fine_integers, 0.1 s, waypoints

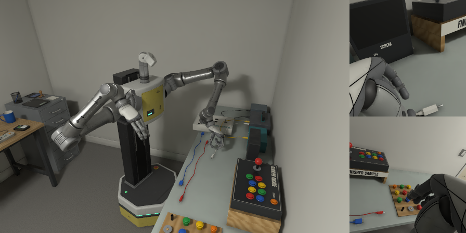R 381 -382 333, 18 18 -97, 94 -33 12, 104, tips 9 -10 133, 25 112 135, 7 113 135, -11 113 131. L 580 68 47, 6 -40 -91, -99 -16 0, 9, tips 17 -33 122, 18 -69 123, 7 -47 80, -11 -44 72. Base. Camera 1080 -1024 904, -53 71 -47, 80 60 -1
38121,-38159,33313,-25004,-17966,-3911,10370,876,-999,13307,2488,11226,13492,650,11268,13534,-1137,11309,13134,58045,6817,4650,21609,-18355,4568,917,1675,-3285,12234,1807,-6921,12343,705,-4723,8016,-1060,-4363,7160,0,0,0

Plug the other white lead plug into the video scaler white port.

38138,-38176,33296,-24820,-18010,-3981,10370,877,-993,13309,2491,11221,13493,655,11266,13535,-1140,11305,13136,58196,6393,3792,21683,-18329,4563,900,1682,-3252,12204,1808,-6891,12335,702,-4730,8032,-1062,-4329,7120,-12,-7,2
